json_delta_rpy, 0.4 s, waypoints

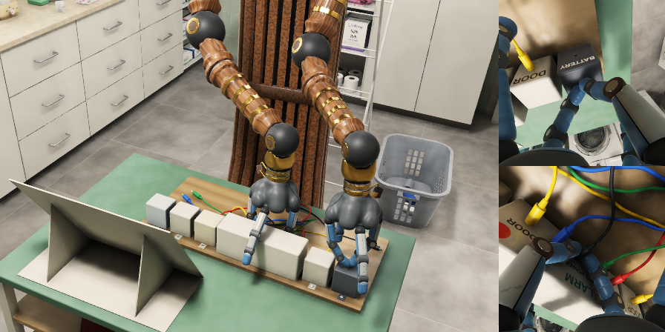R 645 140 907, 11 -2 -99, 17 99 0, 6, tips 0 -14 178, 139 0 161, 3 11 177, -140 0 161. L 722 354 955, 19 8 -98, -35 94 1, 0, tips 0 8 179, 116 0 177, 0 -6 178, -115 0 177. Camera 1743 361 1854, -81 -21 -55, -28 96 5

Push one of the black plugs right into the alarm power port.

{"right": {"position": {"x": 1.0, "y": 0.9, "z": -1.2}, "rotation": {"roll": 0.0, "pitch": -0.2, "yaw": 0.1}, "grip": 0.00, "thumb": {"thumb_x": 0.0, "thumb_y": 1.0, "thumb_z": 0.0}, "index": {"index_x": -1.0, "index_y": 0.0, "index_z": 0.0}, "middle": {"middle_x": -0.1, "middle_y": -1.0, "middle_z": 0.0}, "ring": {"ring_x": 0.2, "ring_y": 0.0, "ring_z": 0.1}}, "left": {"position": {"x": -1.5, "y": -0.6, "z": 10.0}, "rotation": {"roll": -0.6, "pitch": -0.2, "yaw": -0.4}, "thumb": {"thumb_x": 0.0, "thumb_y": 2.0, "thumb_z": -1.0}, "index": {"index_x": 14.0, "index_y": 0.0, "index_z": -8.0}, "middle": {"middle_x": 0.0, "middle_y": -1.0, "middle_z": -2.0}, "ring": {"ring_x": -15.0, "ring_y": 0.0, "ring_z": -7.0}}}
